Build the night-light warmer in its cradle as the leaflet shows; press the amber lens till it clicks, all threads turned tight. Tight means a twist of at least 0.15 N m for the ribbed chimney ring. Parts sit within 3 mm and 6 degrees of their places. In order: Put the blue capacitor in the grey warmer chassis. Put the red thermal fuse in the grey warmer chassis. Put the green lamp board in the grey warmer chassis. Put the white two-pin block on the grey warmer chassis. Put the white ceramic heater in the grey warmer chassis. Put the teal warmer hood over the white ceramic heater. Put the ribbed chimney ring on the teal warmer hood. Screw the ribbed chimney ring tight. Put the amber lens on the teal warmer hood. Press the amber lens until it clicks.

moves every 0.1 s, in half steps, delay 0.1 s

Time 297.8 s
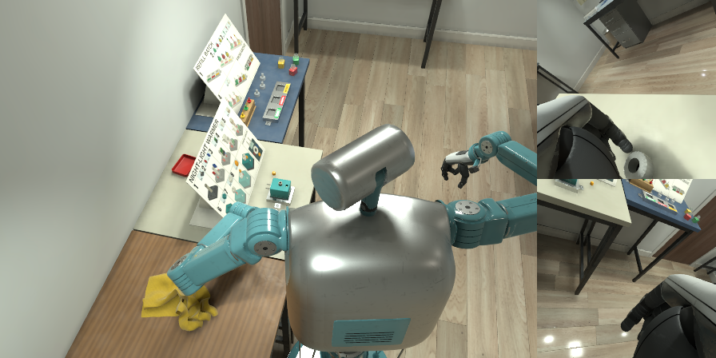C550 R636803496506598479444520580024t515519624i515575626m506543574e677739424 L483847480500600500425500434022t515479624i515427625m506457575e426785407

Lt500496500i500505500
Lt500496500i500505500
Lt500496500i500505500
Lt500499500i500502500
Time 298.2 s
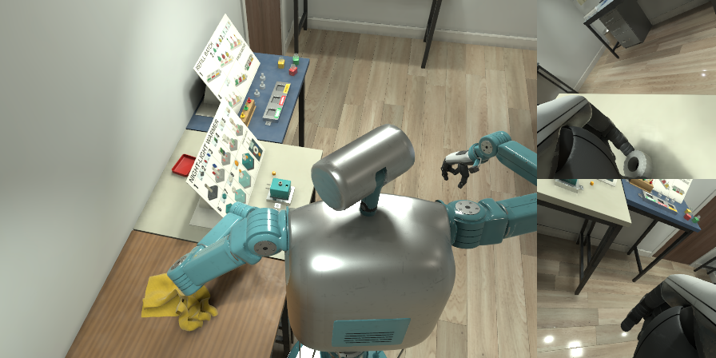C550 R636803496506598479444520580024t515519624i515575626m506543574e677739424 L483847480500600500425500434015t515474625i515433626m506457575e426785407

Lt500496499i500505499m500500499
Lt500492497i501509497m500500497
Lt500489497i501510497
Lm500500497
Lt501489498i501510498m500500497
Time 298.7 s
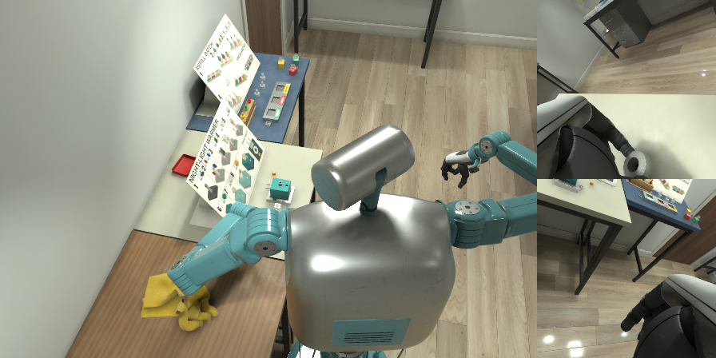C550 R636803496506598479444520580024t515519624i515575626m506543574e677739424 L483847480500600500425500434013t515474624i515435625m507456572e426785407

Lm500500497
Lm500500497
hold
Li502511497m500500497
L500498500
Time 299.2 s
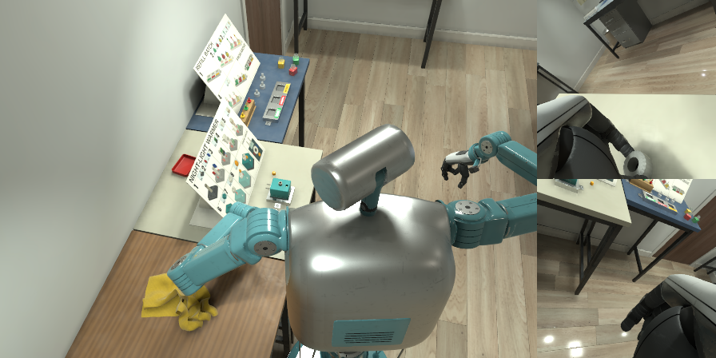C550 R636803496506598479444520580024t515519624i515575626m506543574e677739424 L483847480500600500425500434013t515473624i515434626m507456568e426785407

L500484500
L500464506500502500500m500500497
L502446521500504500500e493492521
L502434541500506500500e498496540
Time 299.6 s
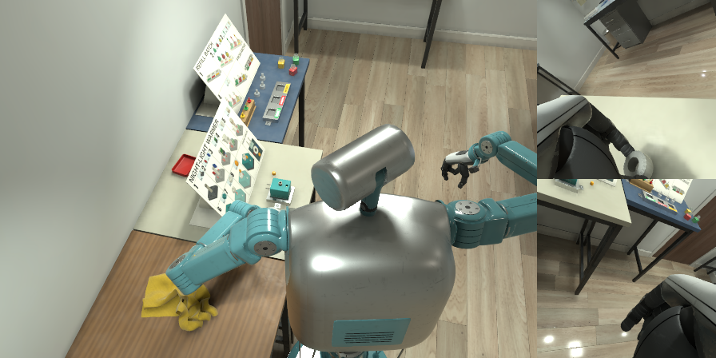C550 R636803496506598479444520580024t515519624i515575626m506543574e677739424 L483843481500600500424500435013t515473624i516435626m507456566e425784407

L505430561499508499500m500499498
L508430575497510500500
L512434585497508500500
L515438588500506500500
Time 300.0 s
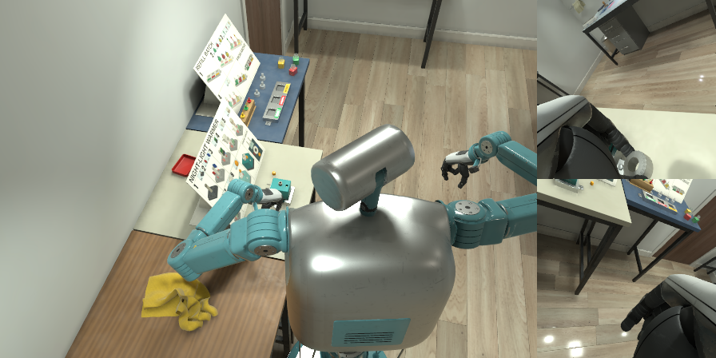C550 R636803496506598479444521580024t515519624i515575626m506543574e677739424 L484829492500600499421500439013t515473624i516435626m507455563e426783419

L518444590501506499500
L519452592
L521472590
L521496585501500501500
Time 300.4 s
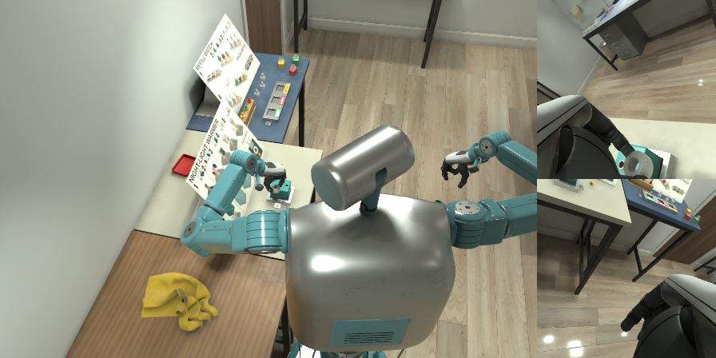C550 R636803496506598479444521580024t515519624i515575626m506543574e677739424 L488817511501600499418500442013t515473624i516435626m507455562e433783438

L515522556
L507538527
L501540507
L500530503
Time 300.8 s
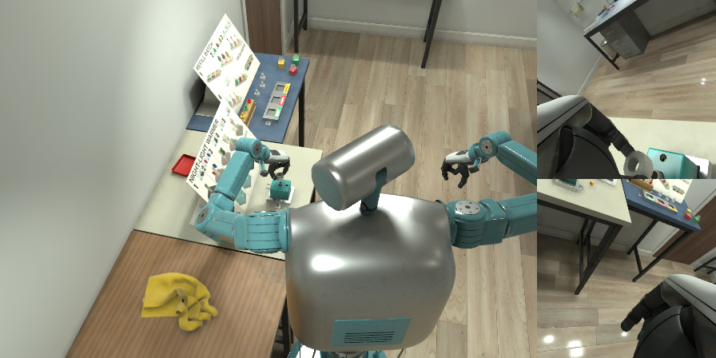C550 R637803496506598479444521580024t515519624i515575626m506543574e677739424 L491819523500600499418499442013t515473624i516435626m507455562e442783448

L499520501
L500514500
hold
hold
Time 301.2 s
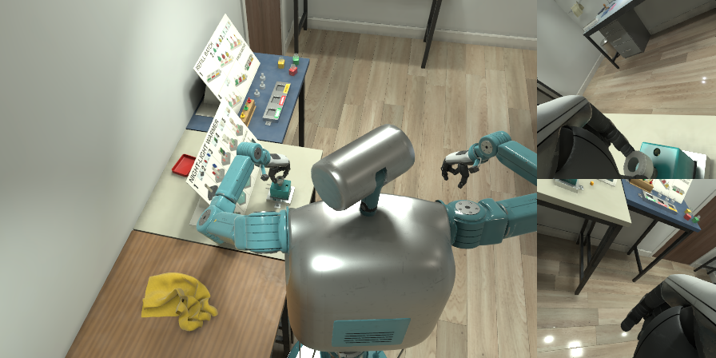C550 R636803496506598479444520580024t515519624i515575626m506543574e677739424 L491825524500600500418500442013t515473624i516435626m507455562e443785447

L500500500
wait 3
L499502499
L499504499500502500500
hold
L500504500
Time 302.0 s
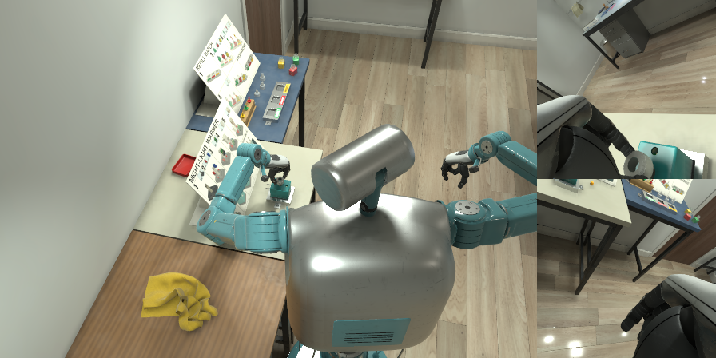C550 R636803496506598479444520580024t515519624i515575626m506543574e677739424 L491826524500600500418500443013t515473624i516435626m507455562e442785447

L500508500
L500512500
L500512500
L500510500
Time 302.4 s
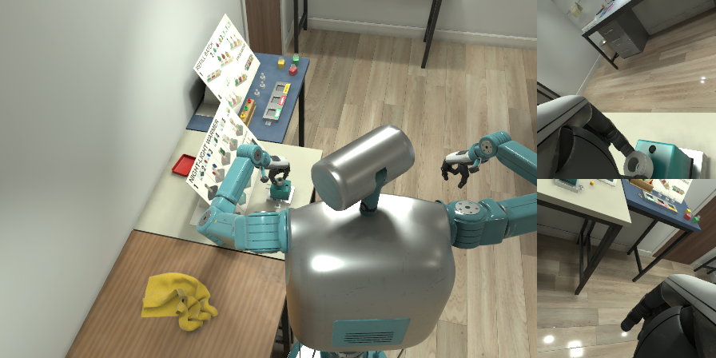C550 R636803496506598479444520580024t515519624i515575626m506543574e677739424 L491827524500600500418500443013t515473624i516435626m507455562e443785447

hold
hold
L500500500500508500500t502489497i501510497
L500500500500520500500
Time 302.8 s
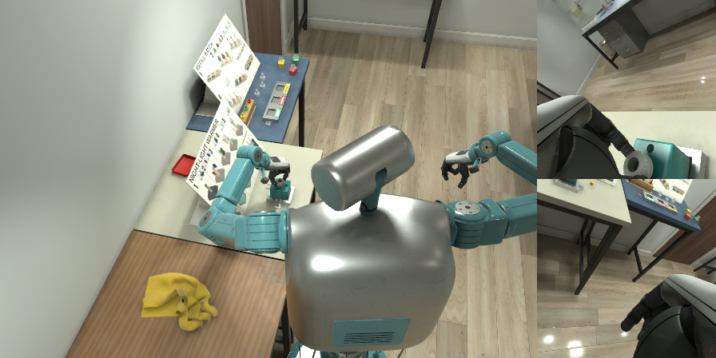C550 R636803496506598479444520580024t515519624i515575626m506543574e677739424 L491828524500600500418500443013t515473624i516435625m507455562e443786447

L501502499500548500500
L503502500500576500500
L501502501497590500500
L501502501499592501500
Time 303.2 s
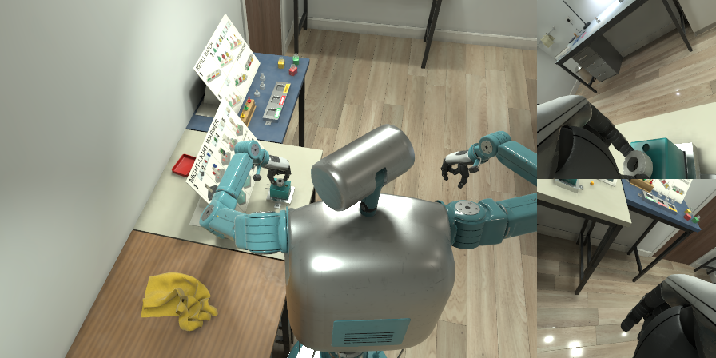C550 R636803496506598479444520580024t515519624i515575626m506543574e677739424 L491828524500600500404500472013t516473624i515435625m507455562e446782453

L503500500500592500500
L501500499500590500500
L500500500500576500500
L500502500501556501500
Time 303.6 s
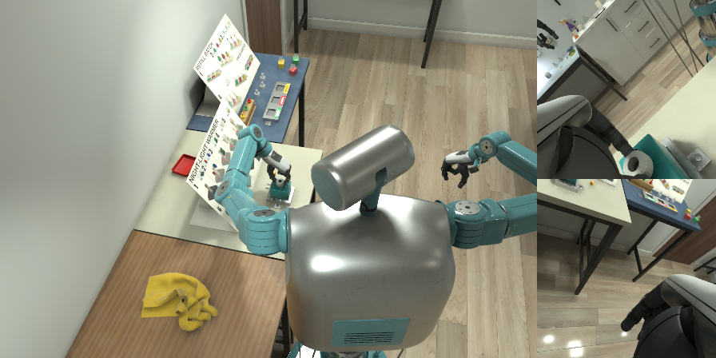C550 R636803496506598479444521580024t515519624i515575626m506543574e677739424 L491828524500600499404500529013t517473624i515435625m507455562e458773468

L500502500501532501500
L500500500t499490498
hold
hold
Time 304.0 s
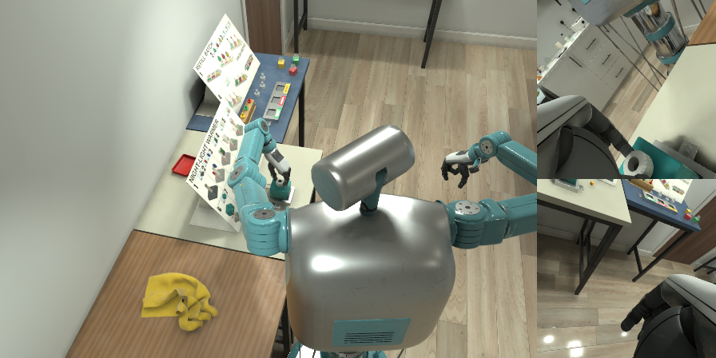C550 R636803496506598479444520580024t515519624i515575626m506543574e677739424 L491828524500600500420500560013t517473624i515435625m507455562e467767474

hold
Lt500494499i501505499
L500502500500496500500t501500500i500501500
L500500500500486500500t500501500i500499500
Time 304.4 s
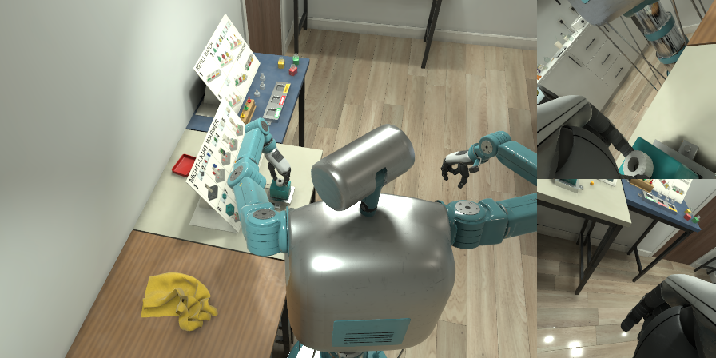C550 R636803496506598479444520580024t515519624i515575626m506543574e677739424 L491828524500600500420500560014t516474624i515435625m507455562e467767474

L500500500500472500500t500502500i500498500
L499502501500440500500t500502500i500498500
L499502501500408500500t500503500i500497500
L497500500500392500500
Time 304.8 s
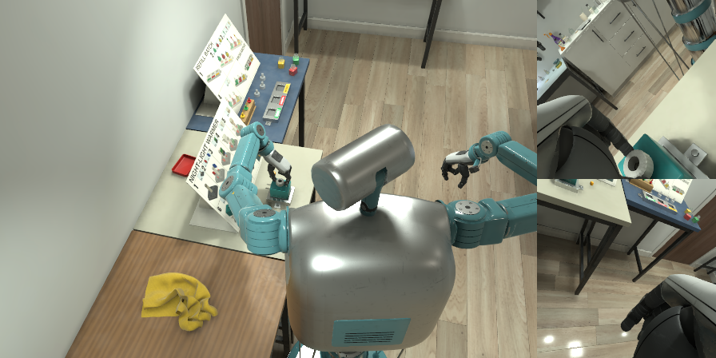C550 R637803496506598479444520580024t515519624i515575626m506543574e677739424 L491828524499600500409499540017t516476624i515432625m507455562e460772469

L499498499501388499500t500501500i500498500m500500501
L500498500501388499500i500498500m500501506
L500498500500390497500t499500500m500500507
L500498500500390497500m500500507
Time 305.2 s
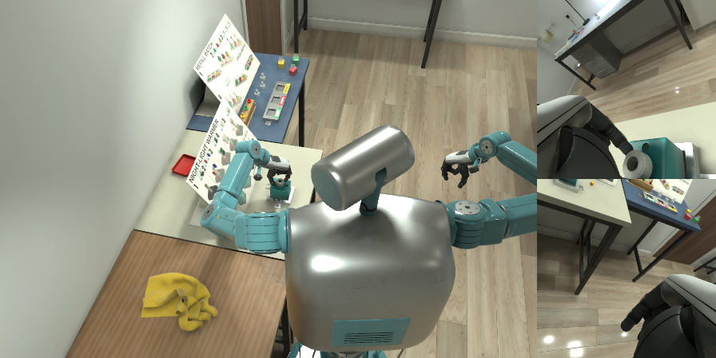C550 R636803496506598479444520580024t515519624i515575626m506543574e677739424 L491828524499600499411498454020t516478624i515429625m507456566e445784451

L500500500501390499500m499500506
L500500500501388499500m500501504
L500500500501388499500m500501503
L500500500501388501500m500500502
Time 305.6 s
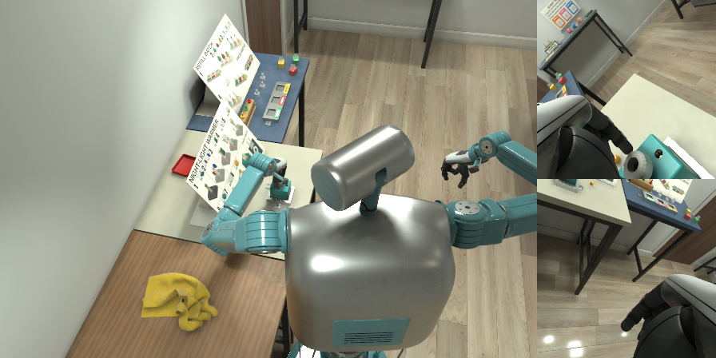C550 R636803496506598479444520580024t515519624i515575626m506543574e677739424 L490828524501600499471500404020t515478624i515429625m506457572e445791441

L500500500500388503500
L500500500499388501500
L500502497499392501500
L503502497499408501500
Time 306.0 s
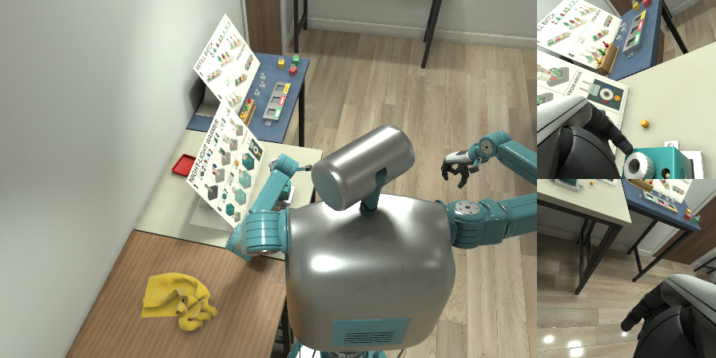C550 R636803496506598479444521580024t515519624i515575626m506543574e677739424 L490828524501600500548500412020t515478624i515429625m506456574e462800441

L503500497499430501500
L501500499499462501500
L501500499499486501500
L501502499
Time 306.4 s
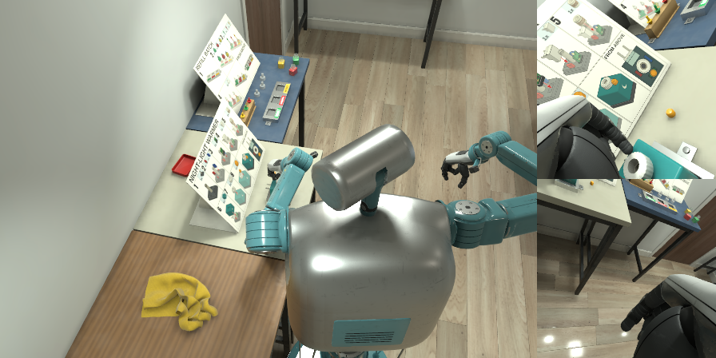C550 R636803496506598479444520580024t515519624i515575626m506543574e677739424 L490828524501600501580500439020t515478624i515429625m506456574e476800445

hold
hold
L500500500499504501500t500495500i500505500
L500500500499508501500
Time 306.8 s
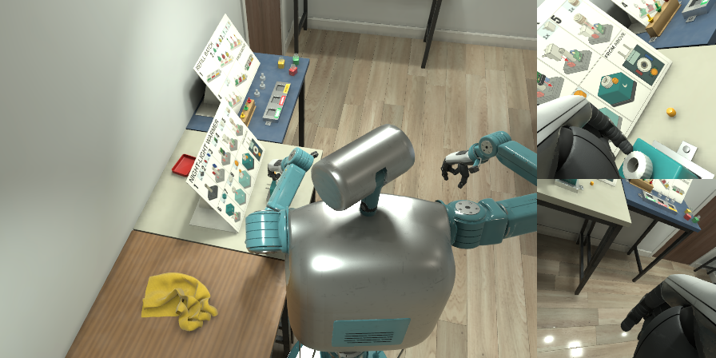C550 R636803496506598479444520580024t515519624i515575626m506543574e677739424 L491828523501600501580500440020t515478624i515429625m506456574e477800446

L500500500500522500500t500495500i500506500
L500500500500540500500t500501500i500506500
L499502501500568500500t500498499i501504499
L500502503500592500500t500492498i501508498m500500498
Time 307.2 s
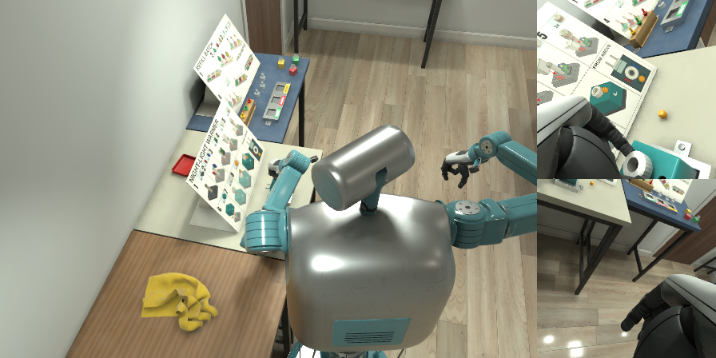C550 R636803496506598479444520580024t515519624i515575626m506543574e677739424 L491828524500600500565500424015t516475625i515433626m506456574e473800444

L501502501499606499500t501486497i502511497m500500497e399482474
L501502501500610497500t500485497i501511497
L500502500500610497500i502512497m500500497
L500502500500608497500m500500497
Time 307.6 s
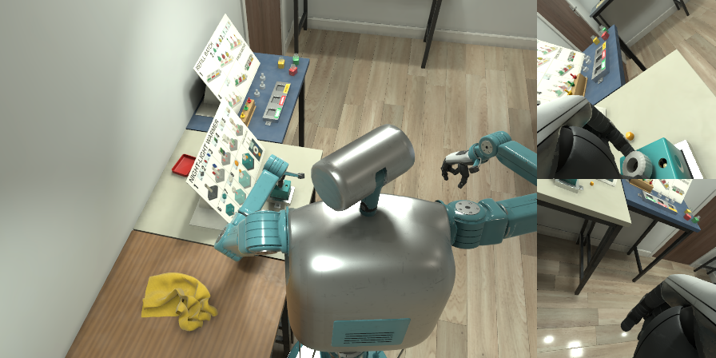C550 R636803496506598479444520580024t515519624i515575626m506543574e677739424 L491828524500600499495499400013t515474624i515435625m506456571e454797439

L501502501500608497500m500500497
L501502501499608499500m500500497
L501500501499608499500
L501500501500608497500m500500497
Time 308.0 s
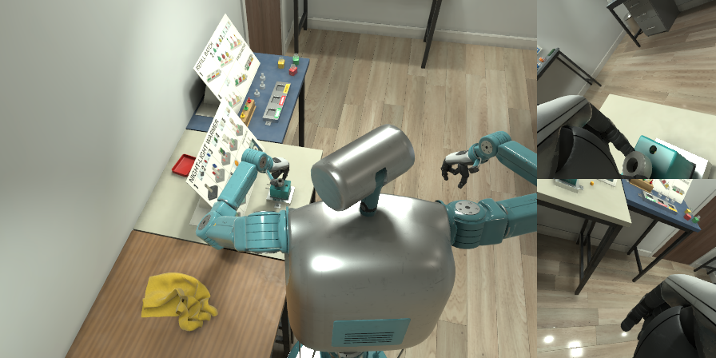C550 R636803496506598479444520580024t515519624i515575626m506543574e677739424 L491828524499600499426499432013t515473624i516435625m506456568e442787444

L501502501500610497500
L501502501499610499500t502487496m500500497
L503502500500610500500
L503500500500606500500
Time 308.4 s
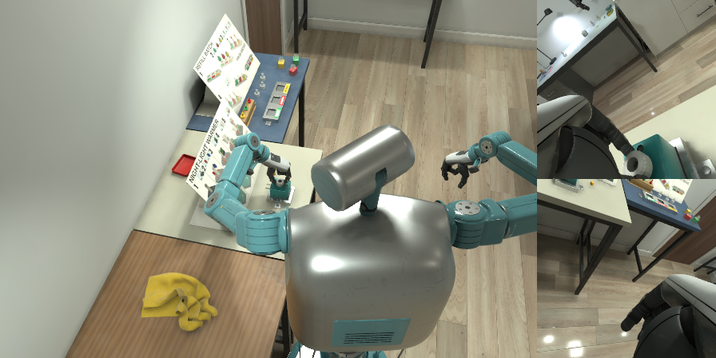C550 R636803496506598479444521580024t515519624i515575626m506543574e677739424 L491829524500600500400500504013t516473624i516435625m507456565e448779458

L501500499499590501500t500487497m500499498
L501500499499568501500
L501500499499538501500
L501500499499514501500
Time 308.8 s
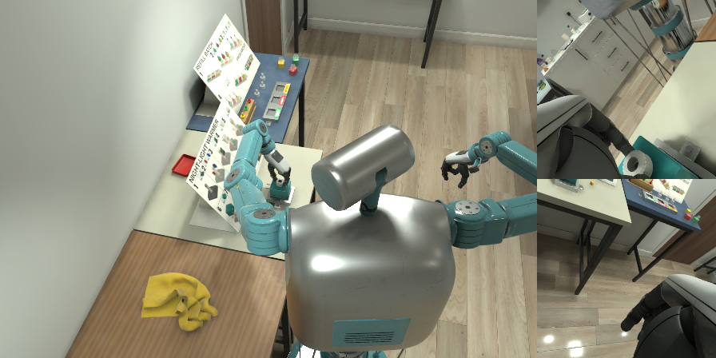C550 R636803496506598479444521580024t515519624i515575626m506543574e677739424 L491828524500600500419500558014t516473624i516435625m507455562e464768472

L500500500
hold
hold
Lt500493498i501506498
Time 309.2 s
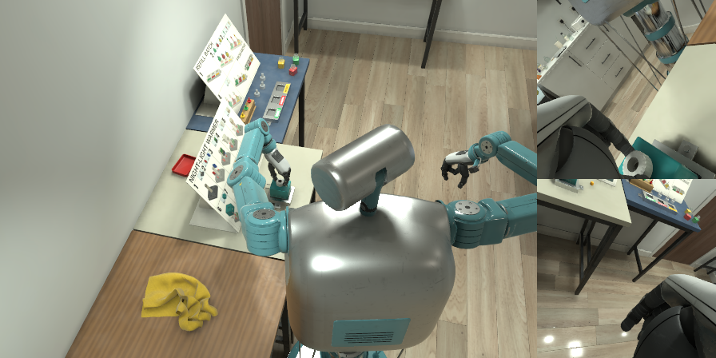C550 R636803496506598479444520580024t515519624i515575626m506543574e677739424 L491828524500600500420500560014t516473624i516435625m507455562e467767474

L500500500500498500500t499500500i500501500
L500500500500488500500t500501500i500499500
L500500500500472500500t500502500i500498500
L500502500500438500500t500502500i500498500
L500500500500408500500t500502500i500497500
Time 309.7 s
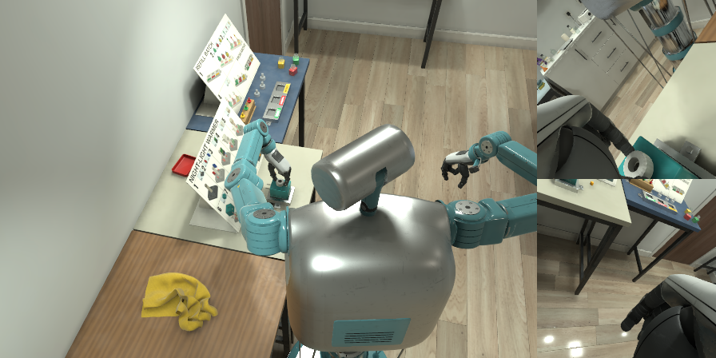C550 R636803496506598479444520580024t515519624i515575626m506543574e677739424 L491828524500600500415500552016t516475624i516433626m507455562e463769472

L497500500500392500500t500503500i500497500
L497498500501388499500t500502500
L500498500501388499500t500501500i500498500m500501503
L500498500501388499500m500501506
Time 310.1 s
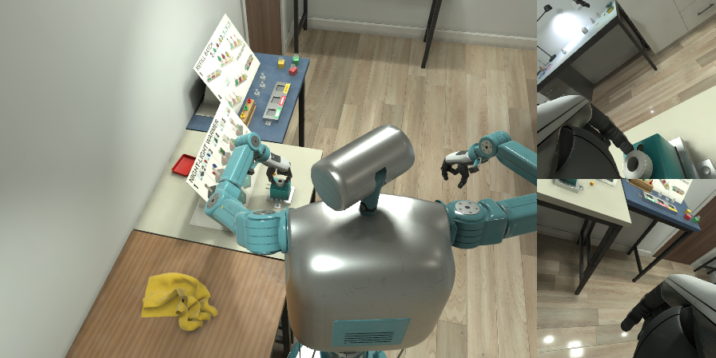C550 R636803496506598479444520580024t515519624i515575626m506543574e677739424 L491829524499600499400499493020t516478624i516430626m507455562e447780456

L500500500501390499500
L500500500501390499500m500500506
L500500500501390499500m500500506
L500500500501388499500m500500505
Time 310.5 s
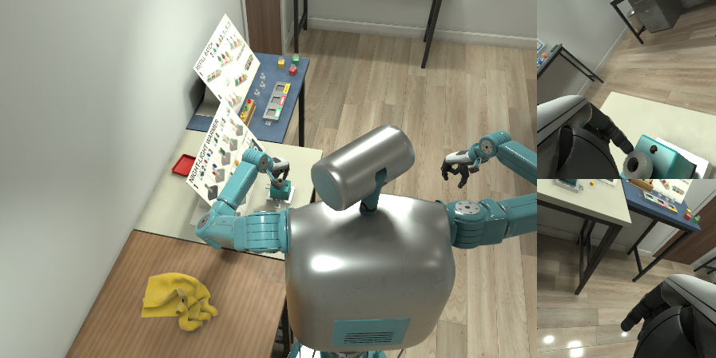C550 R636803496506598479444520580024t515519624i515575626m506543574e677739424 L491828524499600499435499424021t516478624i516429626m507456568e442787443

L500500500501388499500i499500500m500500504
L500500500501388501500
L500502500500388503500
L501502499499390501500
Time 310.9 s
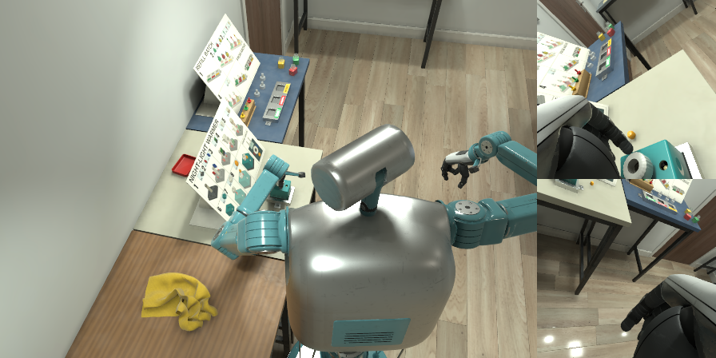C550 R636803496506598479444521580024t515519624i515575626m506543574e677739424 L491828524501600500520500402021t516478624i515428626m507457574e455797440

L501500499499408501500
L503500497499432501500
L501500499497462503500
L501502499497486503500
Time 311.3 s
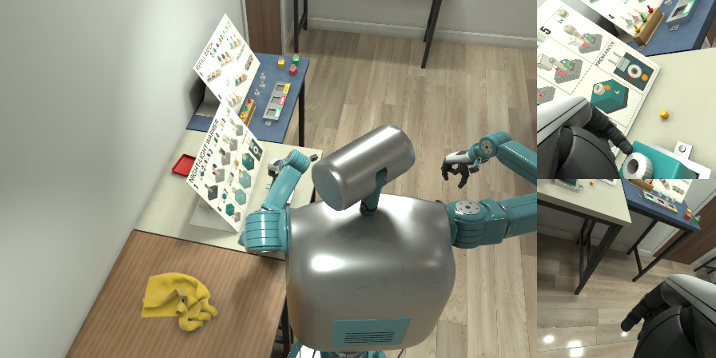C550 R636803496506598479444521580024t515519624i515575626m506543574e677739424 L491828524501600501576500435021t516478624i515428626m507456574e473799445

hold
L500500500500500500500
L500500500
L500500500500502500500t499495500i500506500
L500500500500504500500
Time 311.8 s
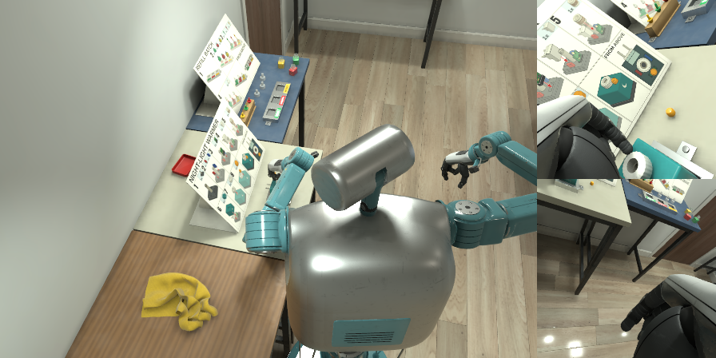C550 R636803496506598479444520580024t515519624i515575626m506543574e677739424 L491828524501600500580500440021t516478624i515428626m507456574e475799447

L500500500500514500500i500506500
L500502500500530500500t500499500i500507500
L500502500500554500500t501496499i501506499
L499502499500582500500t501491498i502510497m500500497
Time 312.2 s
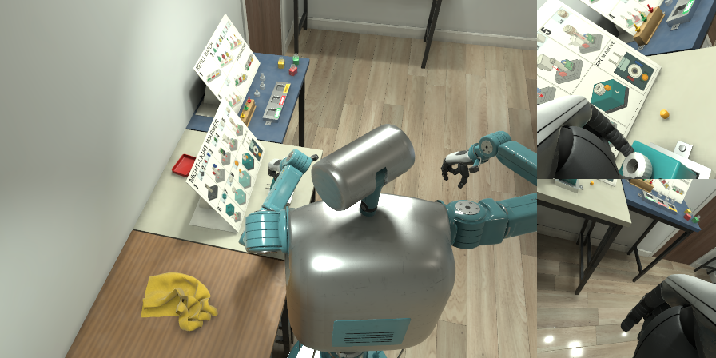C550 R636803496506598479444520580024t515519624i515575626m506543574e677739424 L491828524500600500569500428015t515475625i515434626m507456574e472799445

L501502499500600500500t501486496i502513495e402486471
L501502499499608499500m500500497
L500502500499608499500t500486497i502514496m500500497
L500502500500608497500t500488497m500500497
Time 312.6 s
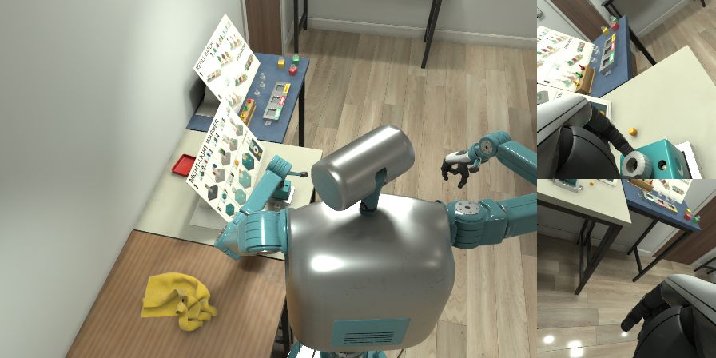C550 R636803496506598479444520580024t515519624i515575626m506543574e677739424 L491829523500600499505499400013t516473624i515434625m507456571e455797440

L500502500500608497500m500500497
L500502500499608499500
L499502501499608499500t501487497m500500497
L499502501499608499500
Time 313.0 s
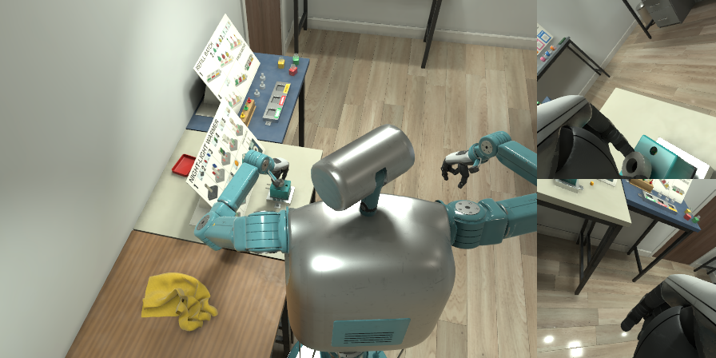C550 R636803496506598479444520580024t515519624i515575626m506543574e677739424 L491829523499600499433499426013t515473624i515435625m507456568e441787443

L499500501499608499500
L500500500499608499500m500500497
L500502500499610499500
L500502500500610500500
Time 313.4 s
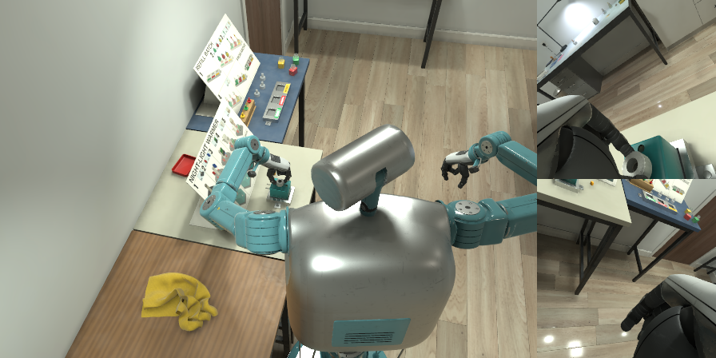C550 R636803496506598479444521580024t515519624i515575626m506543574e677739424 L491829523500600500400500494013t515473624i515434625m507456565e445779456

L500500500500600500500m500499498
L500500500499580501500
L500500500499552501500
L500500500499526501500
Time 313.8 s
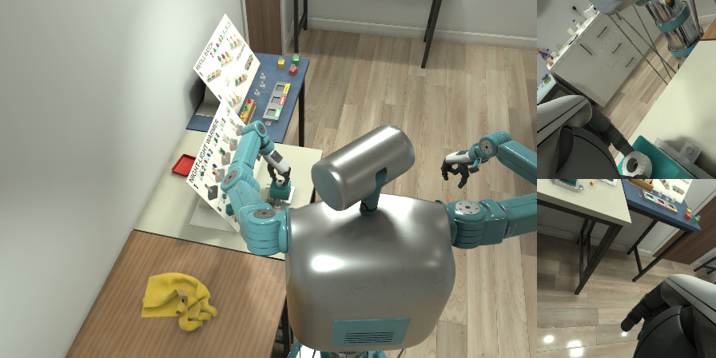C550 R636803496506598479444521580024t515519624i515575626m506543574e677739424 L491829523500600500414500551013t515473624i515434625m507455563e462769471

hold
hold
hold
L500500500499498501500t500494499i501507499
L500500500500496500500t500499500i500501500
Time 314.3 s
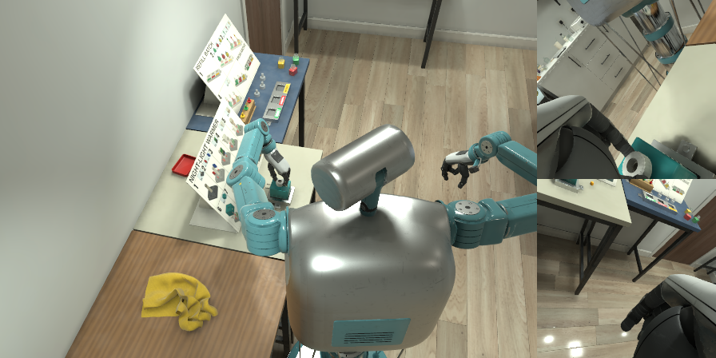C550 R636803496506598479444520580024t515519624i515575626m506543574e677739424 L491829523500600500420500561014t515473624i515434625m507455562e466766474

L500500500500488500500t500501500i500499500
L500502500500472500500t500501500i500498500
L500502500500440500500t500502500i500498500
L500500500500410500500t500503500i500497500
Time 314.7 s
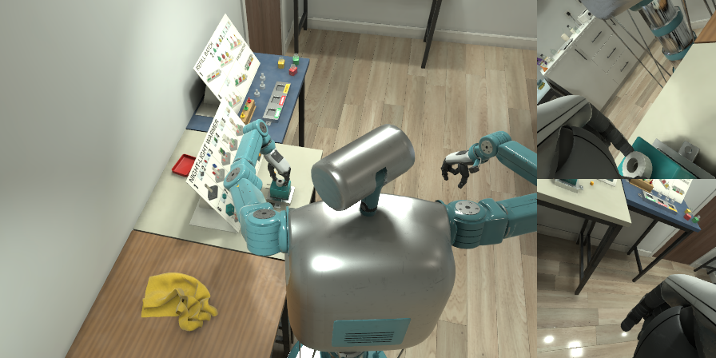C550 R636803496506598479444520580024t515519624i515575626m506543574e677739424 L491829523500600500415500552016t515475624i515433626m507455562e463769472

L500500500500396500500
L500500500501394499500i500498500m500501504
L500498500501392499500m500501506
L500498500501392499500
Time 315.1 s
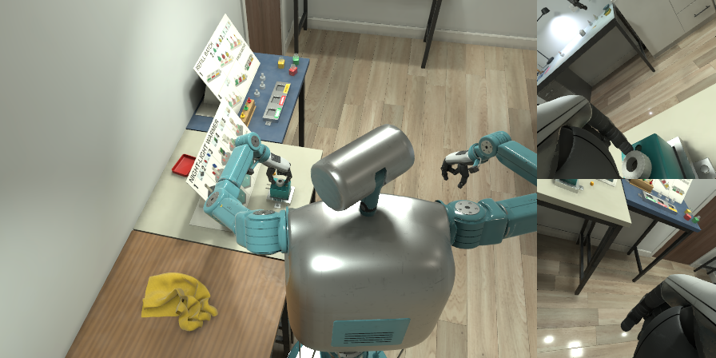C550 R636803496506598479444520580024t515519624i515575626m506543574e677739424 L491829524499600499401499486020t515477624i515430626m507455563e446779457

L500500500501392499500m499500506
L500500500501394499500m499500506
L501500501501394499500
L501500501501392499500
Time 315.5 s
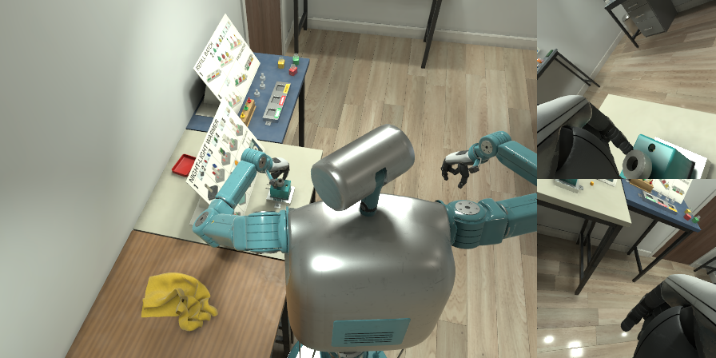C550 R636803496506598479444520580024t515519624i515575626m506543574e677739424 L490829524499600499439499420020t515478624i515429626m506457571e440785444

L500500500501392499500m500500502
L499500499500392500500
L499500499500392500500
L501502499499394501500
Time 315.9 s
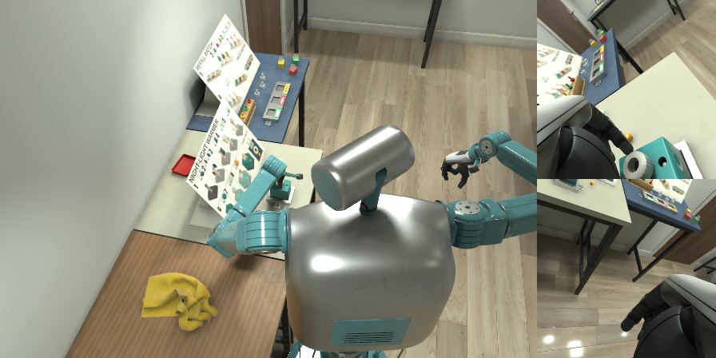C550 R636803496506598479444520580024t515519624i515575626m506543574e677739424 L490828524501600500512500401020t515478624i515429626m506457574e451795441

L503502497499410501500
L503500497499434501500
L501500499497464503500
L501502499497486503500
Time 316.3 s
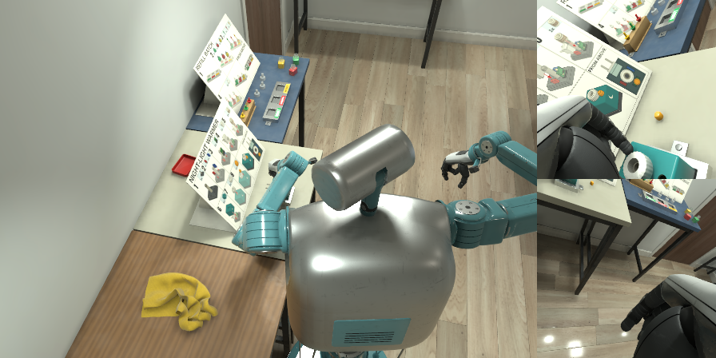C550 R637803496506598479444521580024t515519624i515575626m506543574e677739424 L491828524502600501569500427020t515478624i515429626m506457574e469799445

hold
hold
hold
L500500500500504500500t500495500i500507500
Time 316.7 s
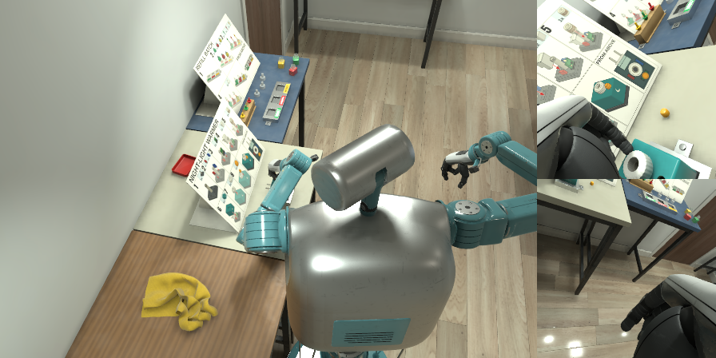C550 R636803496506598479444520580024t515519624i515575626m506543574e677739424 L491828523500600500573500432020t515478624i515429626m506457574e471799446

L500500500500508500500
L500500500500522500500i500507499
L500500500500540500500t500499500i500504499
L500502500500566500500t500495499i501508498m500500499
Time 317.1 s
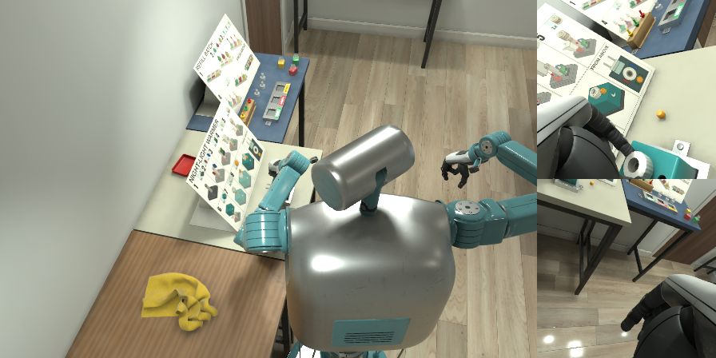C550 R636803496506598479444520580024t515519624i515575626m506543574e677739424 L491828524500600500565500424015t515475625i515433626m506457574e469799445

L500502500500590500500t501489497i502512497m500500497e412482475
L500502500499602499500t501488497i502513497
L500502500499604499500t500488497i502513496m500500497
L501500501500606497500m500500497
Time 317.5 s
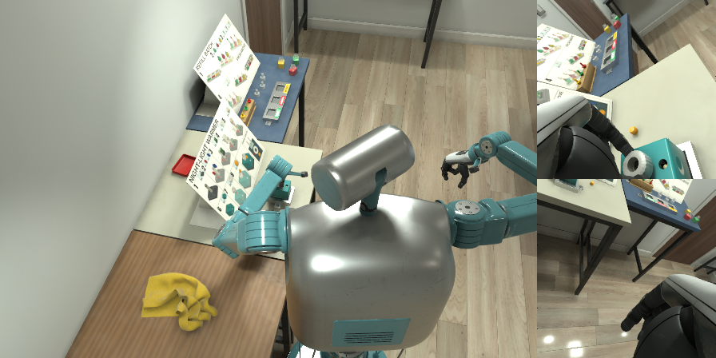C550 R636803496506598479444520580024t515519624i515575626m506543574e677739424 L491829524499600499507499400013t516473624i515435626m506457572e453796441

L501500501500606497500m500500497
L500502500500604497500m500500497
L500502500499604499500
L500500500499604499500m500500497
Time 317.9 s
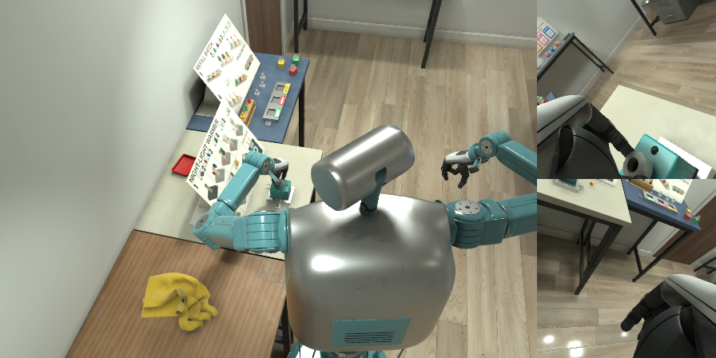C550 R636803496506598479444520580024t515519624i515575626m506543574e677739424 L491829524499600500436499423013t515473624i515435625m506456568e440786443

L500500500499604499500
L500500500499604499500
L500500500499606499500m500500497
L501500501500606500500
